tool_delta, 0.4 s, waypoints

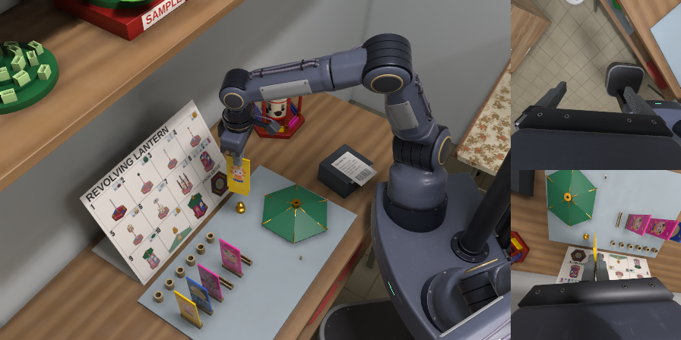R -29 973 873, 0 100 0, -32 0 -95, 3. L 199 884 220, 0 100 0, -15 0 99, 110. Base. Camera 1257, 1 76 65, 100 -1 0

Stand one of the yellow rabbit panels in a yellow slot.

R495356544500500488497 L500500500500500500500 B500500500
